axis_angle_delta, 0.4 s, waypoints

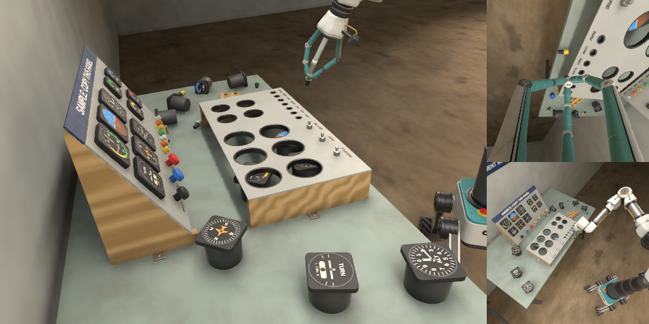R 265 -682 976, -9 -39 -92, 42 -85 32, 10, tips 0 -11 198, 11 5 199, -11 5 199. Base. Camera 1410 -487 1392, -79 -31 -53, -31 95 -8

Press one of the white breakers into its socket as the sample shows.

position: 4.5 -4.7 -3.8; rotation: 0.15 -0.51 -0.85 24.2; gripper: 0.0; thumb: 0.0 1.0 -0.3; index: -2.2 -0.9 -0.9; middle: 2.2 -1.0 -1.0
base: 0.0 0.0 0.0
